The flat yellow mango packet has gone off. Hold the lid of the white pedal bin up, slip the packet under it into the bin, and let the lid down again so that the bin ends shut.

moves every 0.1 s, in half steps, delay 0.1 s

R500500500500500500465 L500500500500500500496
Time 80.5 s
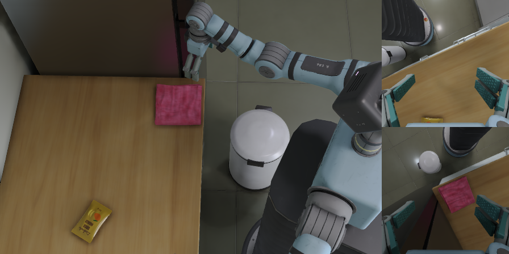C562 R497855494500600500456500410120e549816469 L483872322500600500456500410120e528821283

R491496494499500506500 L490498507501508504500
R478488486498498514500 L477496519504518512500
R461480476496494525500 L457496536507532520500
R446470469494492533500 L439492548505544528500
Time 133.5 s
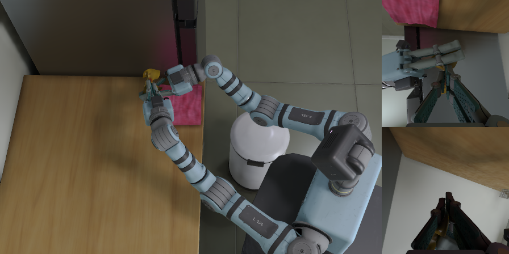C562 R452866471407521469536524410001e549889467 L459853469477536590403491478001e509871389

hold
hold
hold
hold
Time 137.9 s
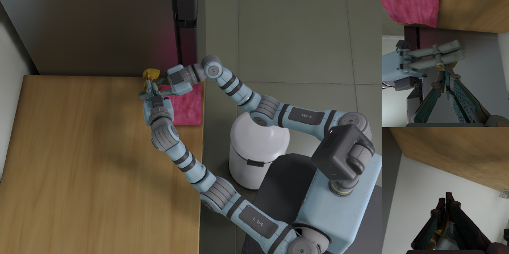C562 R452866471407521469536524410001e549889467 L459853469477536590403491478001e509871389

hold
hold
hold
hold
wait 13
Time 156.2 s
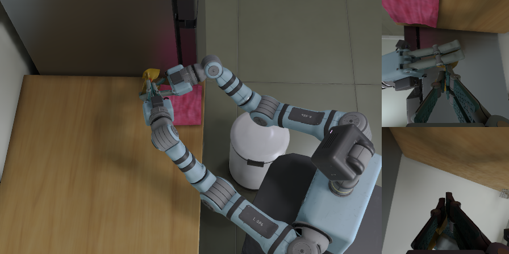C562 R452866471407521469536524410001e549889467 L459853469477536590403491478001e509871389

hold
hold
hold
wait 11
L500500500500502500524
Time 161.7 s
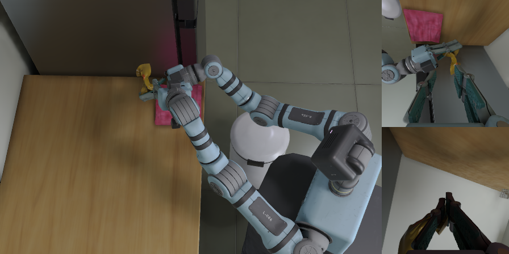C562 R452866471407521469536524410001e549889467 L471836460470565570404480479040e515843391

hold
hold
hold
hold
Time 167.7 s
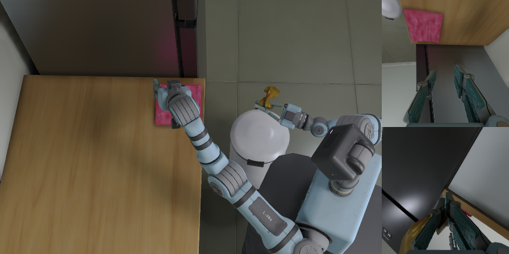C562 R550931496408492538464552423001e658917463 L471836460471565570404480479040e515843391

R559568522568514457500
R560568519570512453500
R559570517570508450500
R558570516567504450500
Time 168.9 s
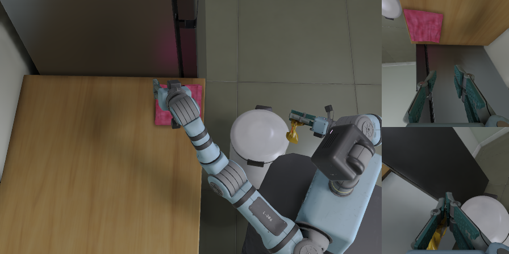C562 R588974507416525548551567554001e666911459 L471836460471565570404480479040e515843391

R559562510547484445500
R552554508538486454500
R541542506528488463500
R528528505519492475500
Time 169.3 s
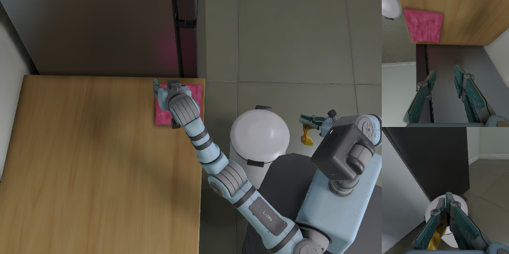C562 R600987508422539549560524576001e666912458 L471836460471565570404480479040e515843391

R515514504510496486500
R506504501
hold
hold
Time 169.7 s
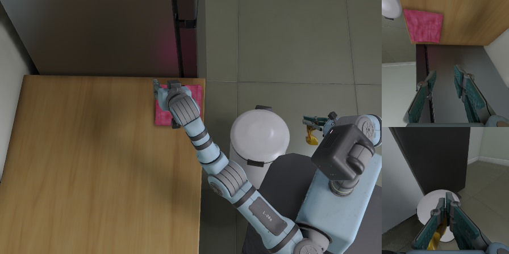C562 R603990509424543549560514579001e665913458 L471836460470565570404480479040e515843391

hold
hold
R500504500 L500504500
R500512500e500512500 L500512500e501510502
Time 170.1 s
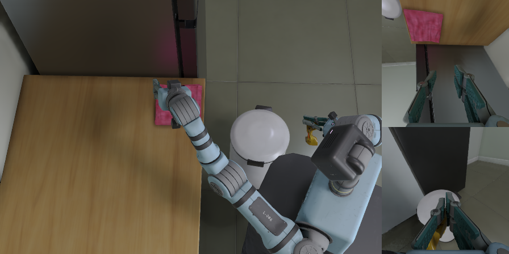C562 R603990509424543549560514579001e666912458 L471836460470565570404480479040e515843391

R499522498e503522500 L500522500e502520499
R499532498e503532500 L500532500e502532499
R500540500e499542498 L499542498e500542500
R501550502e495550496 L500552497e498554504
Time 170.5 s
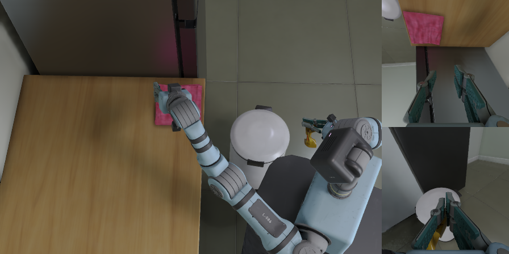C562 R603995509424543549560514579001e665917458 L471842460470565570404480479040e515848391

R500554500e493552497 L502554499e498558504
R500546500e499544498 L500544500e501544502
R502542499e502542499 L500542500e502540499
R500540500e503540500 L502542499e500540500
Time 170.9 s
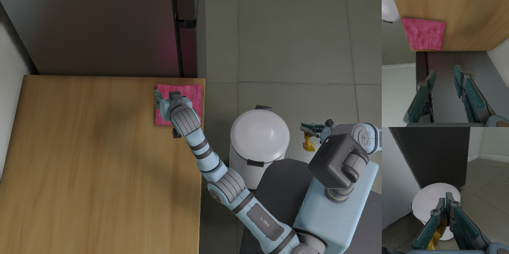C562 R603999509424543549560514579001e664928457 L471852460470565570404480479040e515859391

R500542500e500542500 L502544499e500542500
R500544500e500544500 L499544498e500544500
R500544500e499544498 L499542498e500542500
R500542500e502542499 L502542499e500540500
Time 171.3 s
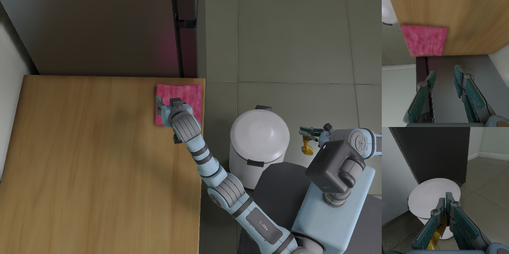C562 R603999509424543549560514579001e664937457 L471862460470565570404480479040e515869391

R500538500e503540500 L500540500e503538500
R502542499e502542499 L500542500e500542500
R502542499e500540500 L500540500e500540500
R500540500e502540499 L502540499e500540500
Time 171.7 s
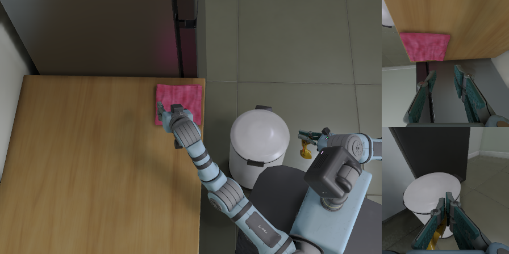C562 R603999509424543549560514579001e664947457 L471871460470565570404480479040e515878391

R500540500e501540502 L500542497e500540500
R500540500e500542500 L499542498e500540500
R500540500e500542500 L500540500e500540500
R500540500e502540499 L500540500e503538500
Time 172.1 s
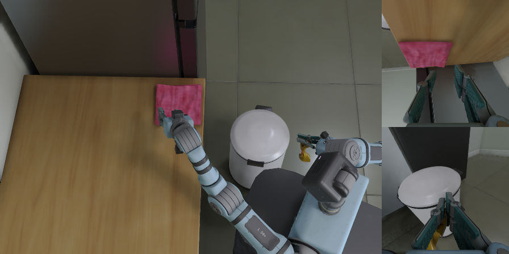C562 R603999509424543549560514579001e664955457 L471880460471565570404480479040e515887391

R500536500e504536502 L500536500e502532499
R500528500e508528504 L500528500e505522497
R500518500e507518503 L500518497e503514498
hold
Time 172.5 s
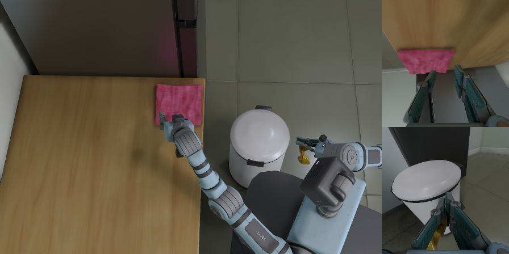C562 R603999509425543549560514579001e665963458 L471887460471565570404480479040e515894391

hold
hold
hold
hold
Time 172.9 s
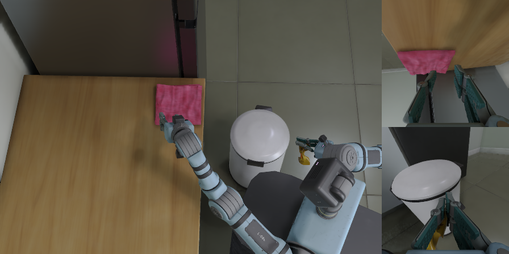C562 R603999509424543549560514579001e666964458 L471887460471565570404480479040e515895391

hold
hold
hold
hold
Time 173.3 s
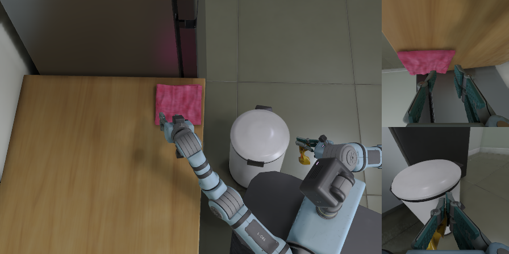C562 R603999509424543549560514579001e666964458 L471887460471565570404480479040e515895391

hold
hold
hold
hold
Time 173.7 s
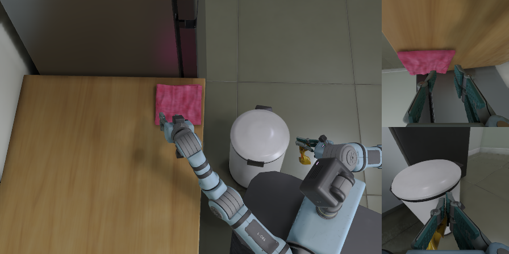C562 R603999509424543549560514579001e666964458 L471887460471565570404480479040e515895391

hold
hold
L500500500
hold
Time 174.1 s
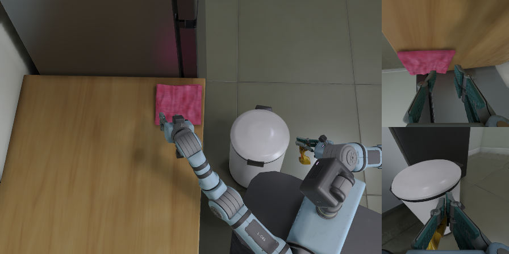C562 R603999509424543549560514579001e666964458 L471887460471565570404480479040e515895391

hold
hold
hold
hold
hold
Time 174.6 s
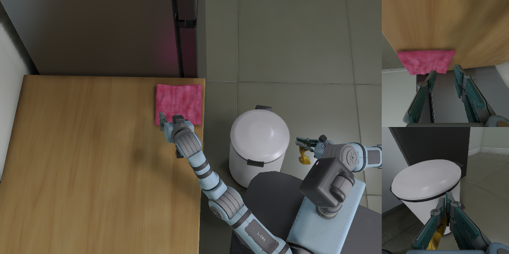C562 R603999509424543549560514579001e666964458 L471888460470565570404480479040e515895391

hold
hold
hold
hold
hold
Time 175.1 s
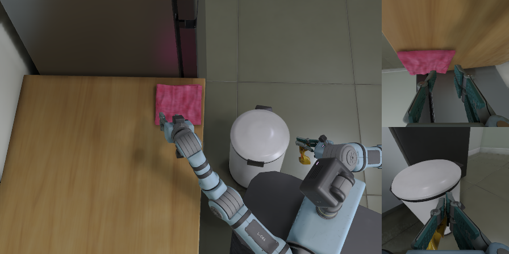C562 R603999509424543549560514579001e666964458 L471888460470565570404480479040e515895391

hold
hold
hold
hold
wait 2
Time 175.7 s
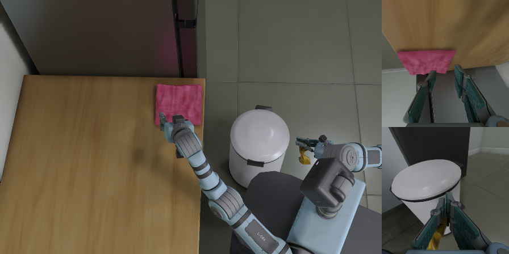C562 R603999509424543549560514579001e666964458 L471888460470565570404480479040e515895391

hold
hold
hold
hold
hold
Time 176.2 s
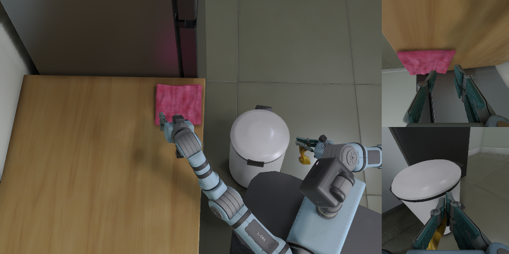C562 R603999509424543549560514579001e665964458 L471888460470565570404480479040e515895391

hold
hold
hold
hold
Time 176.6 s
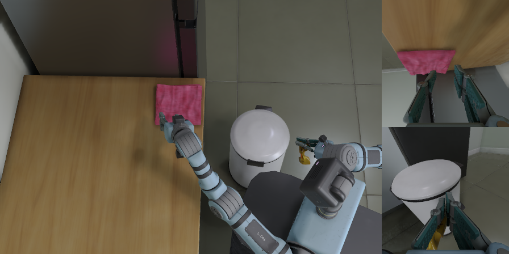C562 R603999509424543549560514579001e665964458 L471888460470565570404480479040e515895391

hold
hold
hold
hold
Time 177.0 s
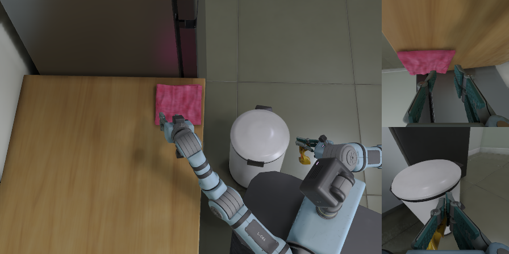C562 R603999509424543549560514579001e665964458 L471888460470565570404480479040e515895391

hold
hold
hold
hold
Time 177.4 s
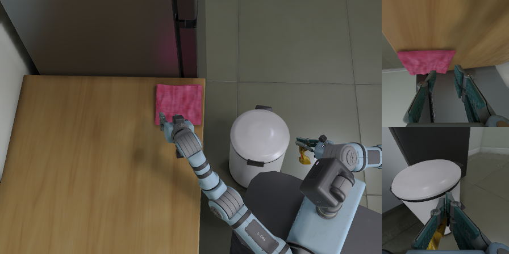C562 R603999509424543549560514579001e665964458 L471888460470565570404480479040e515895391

hold
hold
hold
hold
hold
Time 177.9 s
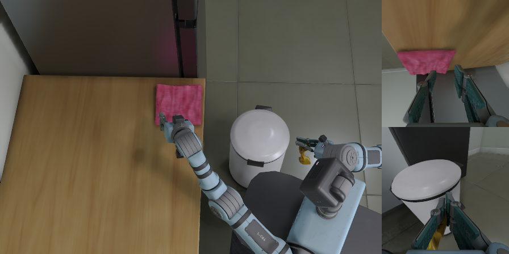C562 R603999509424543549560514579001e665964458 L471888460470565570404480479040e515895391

hold
hold
hold
hold
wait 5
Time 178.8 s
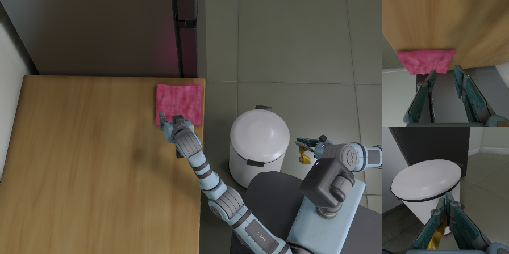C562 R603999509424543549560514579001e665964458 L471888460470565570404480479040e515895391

hold
hold
hold
hold
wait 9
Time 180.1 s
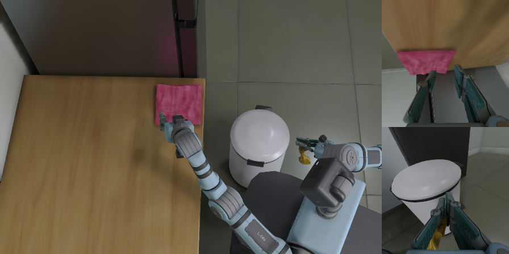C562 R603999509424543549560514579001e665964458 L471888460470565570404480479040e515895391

hold
hold
hold
hold
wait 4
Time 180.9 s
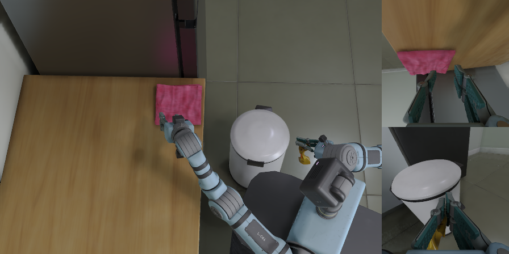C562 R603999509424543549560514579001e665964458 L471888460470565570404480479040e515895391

hold
hold
hold
hold
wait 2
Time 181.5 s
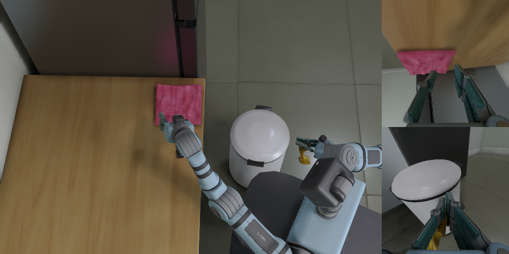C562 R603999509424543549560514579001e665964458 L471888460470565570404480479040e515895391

hold
hold
hold
hold
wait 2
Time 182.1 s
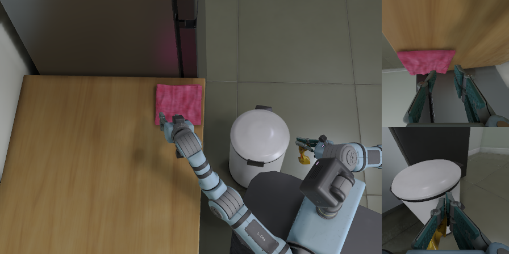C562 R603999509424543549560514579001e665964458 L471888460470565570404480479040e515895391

hold
hold
hold
hold
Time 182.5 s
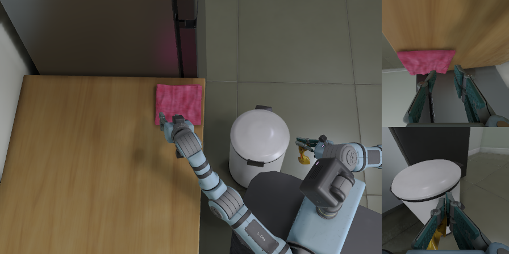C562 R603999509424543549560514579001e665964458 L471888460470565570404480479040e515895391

hold
hold
hold
hold
hold
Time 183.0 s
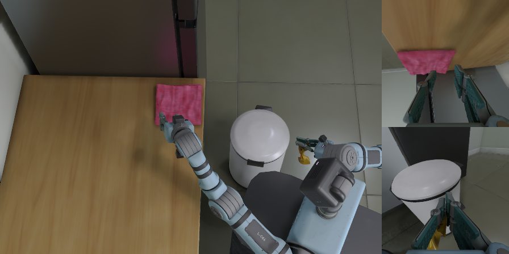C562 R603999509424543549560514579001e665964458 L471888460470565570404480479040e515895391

hold
hold
hold
hold
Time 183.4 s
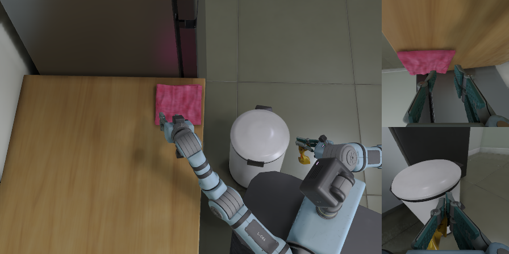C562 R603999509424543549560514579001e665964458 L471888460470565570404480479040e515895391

hold
hold
hold
hold
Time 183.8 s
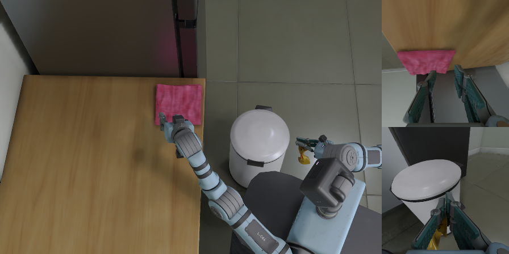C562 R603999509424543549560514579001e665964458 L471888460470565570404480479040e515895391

hold
hold
hold
hold
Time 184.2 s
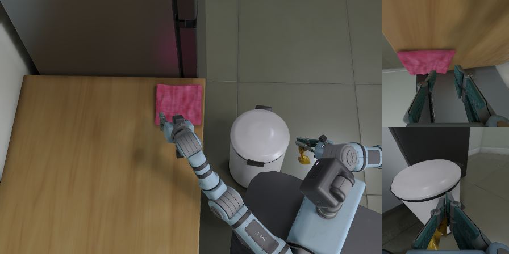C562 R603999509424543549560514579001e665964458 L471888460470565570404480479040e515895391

hold
hold
hold
hold
hold
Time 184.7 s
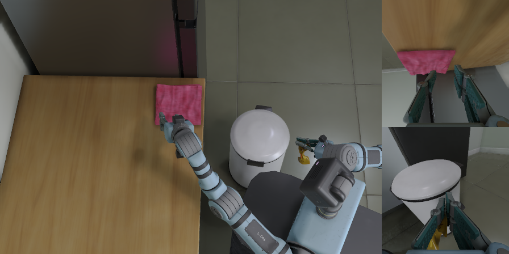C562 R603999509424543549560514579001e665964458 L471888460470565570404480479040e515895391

hold
hold
hold
hold
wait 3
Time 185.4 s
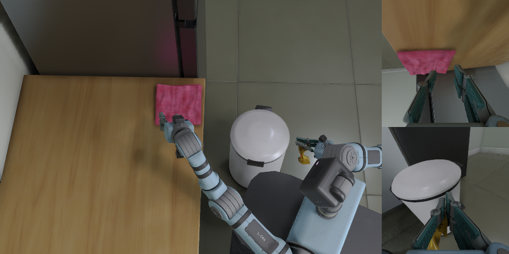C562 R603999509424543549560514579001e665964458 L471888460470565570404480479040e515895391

hold
hold
hold
hold
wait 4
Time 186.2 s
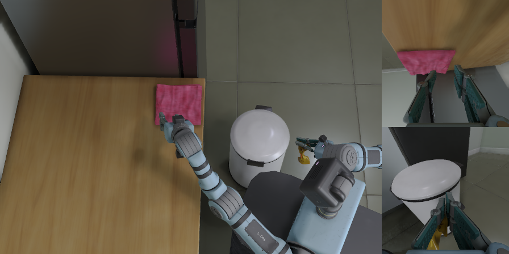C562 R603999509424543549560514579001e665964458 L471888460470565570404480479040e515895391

hold
hold
hold
hold
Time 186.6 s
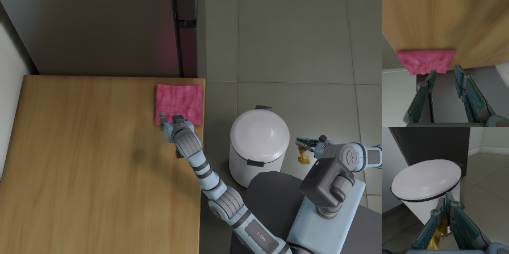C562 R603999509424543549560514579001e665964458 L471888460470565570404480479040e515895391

hold
hold
hold
hold
hold
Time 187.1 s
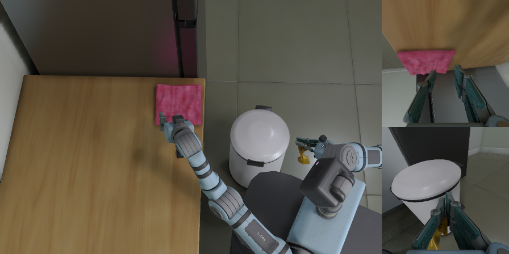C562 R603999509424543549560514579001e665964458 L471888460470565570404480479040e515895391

hold
hold
hold
hold
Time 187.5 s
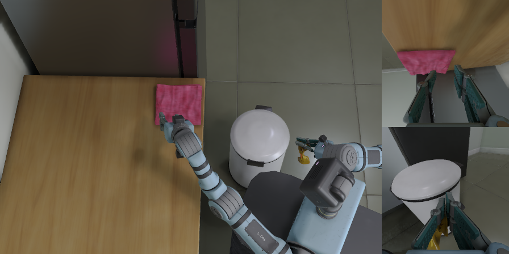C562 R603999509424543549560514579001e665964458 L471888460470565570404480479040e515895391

hold
hold
hold
hold
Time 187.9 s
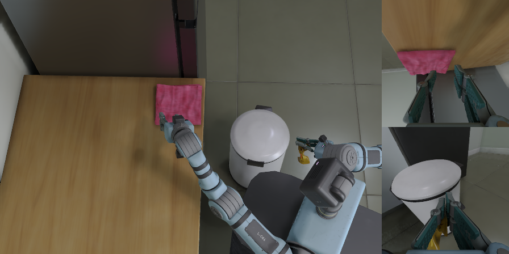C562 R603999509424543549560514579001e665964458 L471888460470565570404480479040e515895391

hold
hold
hold
hold
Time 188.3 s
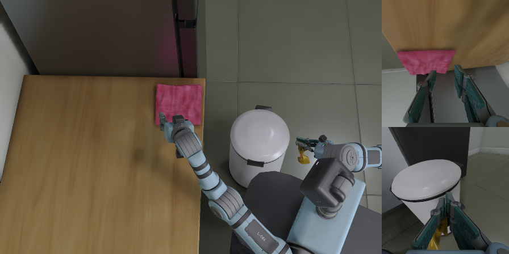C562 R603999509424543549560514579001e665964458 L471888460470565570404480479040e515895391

hold
hold
hold
hold
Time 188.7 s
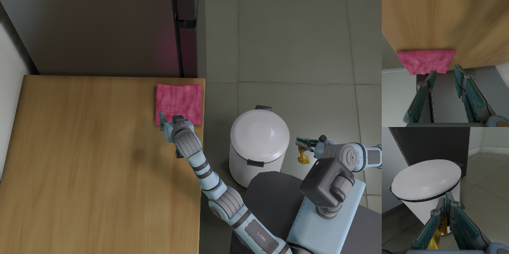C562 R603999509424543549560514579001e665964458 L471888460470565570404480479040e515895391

hold
hold
hold
hold
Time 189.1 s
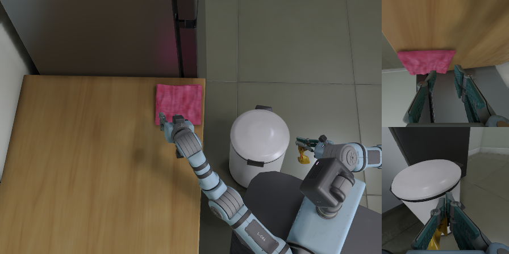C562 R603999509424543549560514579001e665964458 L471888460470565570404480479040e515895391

hold
hold
R493514500500502497500
R484528502501504494500
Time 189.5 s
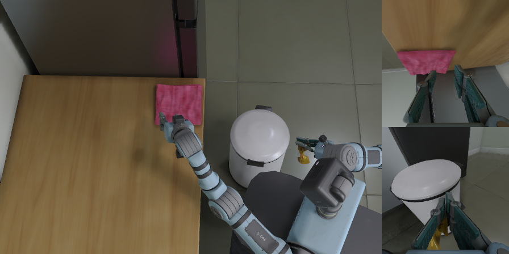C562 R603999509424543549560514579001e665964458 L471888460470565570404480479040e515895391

R475534503501504494500
R473534504
R475524503
R480512502
